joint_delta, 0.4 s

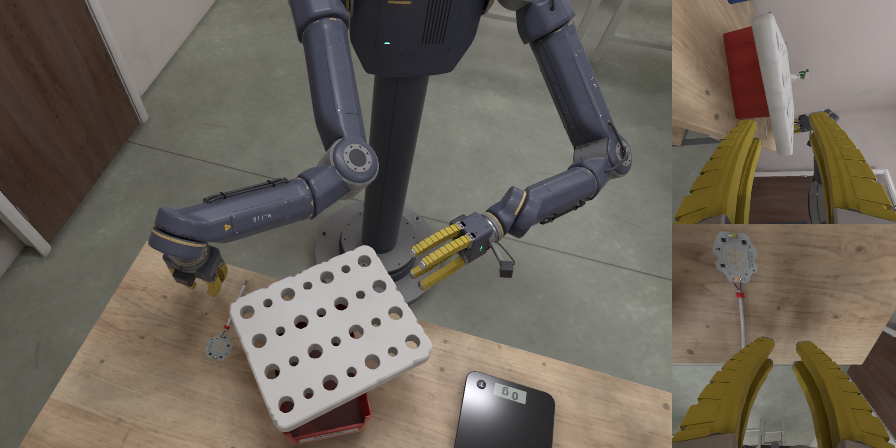R joints 70 -13 67 81 57 131 89, 612 -468 69, -13 -6 -99, -33 -94 10, 27. L joints 44 30 -55 106 -124 24 -106, 642 -41 156, 48 -87 -9, 0 -10 100, 64. Camera 1090 -209 992, -55 1 -83, 3 100 0

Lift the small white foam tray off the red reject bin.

R497501495486506501511499 L496494462455620383447499
